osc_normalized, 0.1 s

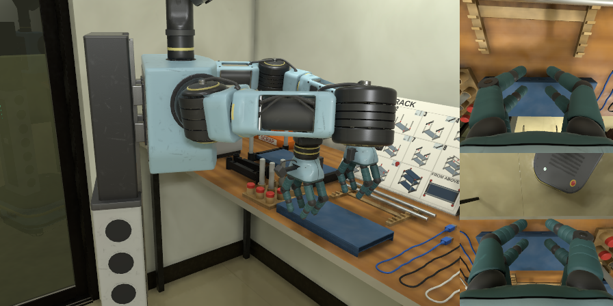R 327 -115 855, 0 0 -100, -38 93 0, 26, tips 19 -21 131, 19 21 131, -19 21 131, -19 -21 131. L 512 -39 856, 0 0 -100, 38 -93 0, 30, tips 19 23 131, 19 -23 131, -19 -23 131, -19 23 131. Base. Camera -52 -976 1297, 21 93 -31, 98 -22 1

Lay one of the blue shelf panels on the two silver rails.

[0.011, -0.010, -0.060, 0.000, 0.000, 0.000, 0.53, 0.000, 0.000, 0.000, 0.000, 0.000, 0.000, 0.000, 0.000, 0.000, 0.000, 0.000, 0.000, 0.007, -0.012, -0.056, 0.000, 0.000, 0.000, 0.47, 0.000, 0.000, 0.000, 0.000, 0.000, 0.000, 0.000, 0.000, 0.000, 0.000, 0.000, 0.000, 0.000, 0.000, 0.000]
